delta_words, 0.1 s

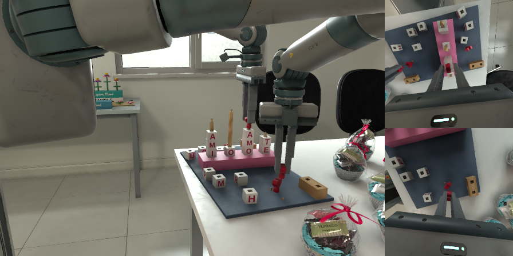R 229 280 658, 0 100 0, 99 0 -16, 13. L 183 200 879, 2 100 2, -18 -2 98, 31. Base. Camera 1151, 0 26 97, 100 0 0

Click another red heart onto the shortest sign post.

R right 3 up 16 away 38 cw 13 close 13 L left 5 up 34 away 18 cw 2 B500500500
